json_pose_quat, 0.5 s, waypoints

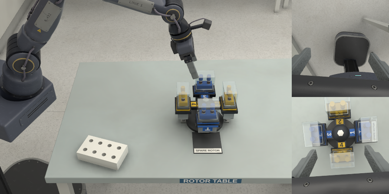R 295 -726 253, 13 -29 -95, -91 -42 0, 90. L 434 186 362, 0 0 -100, 0 -100 0, 110. Base. Camera -719 -1106 1015, 67 38 -64, 45 -89 -5
{"right": {"position": [0.295, -0.726, 0.253], "rotation": [0.087, 0.832, -0.531, 0.135], "gripper": 0.090}, "left": {"position": [0.434, 0.186, 0.362], "rotation": [0.001, -1.000, 0.000, 0.001], "gripper": 0.110}, "base": [0.000, 0.000, 0.000]}

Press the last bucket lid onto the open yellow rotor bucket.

{"done": true}
